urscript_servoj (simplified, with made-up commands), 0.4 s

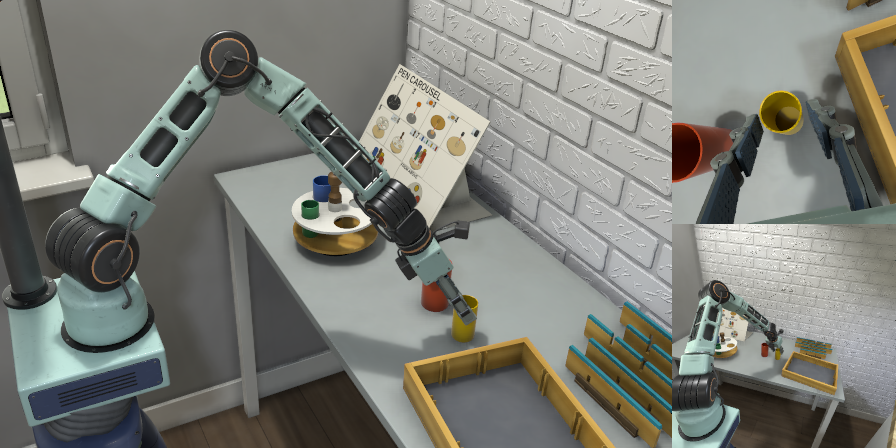R joints -25 47 -46 106 87 27 111, 650 -108 84, 51 -9 -85, -17 -99 0, 55. Torso joints 432. Base. Camera -19 -1025 958, 35 77 -53, 91 -41 0
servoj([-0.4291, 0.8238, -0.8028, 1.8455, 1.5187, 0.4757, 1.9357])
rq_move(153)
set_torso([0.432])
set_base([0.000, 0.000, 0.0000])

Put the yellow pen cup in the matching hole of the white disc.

servoj([-0.4288, 0.8240, -0.8016, 1.8455, 1.5203, 0.4750, 1.9342])
rq_move(184)
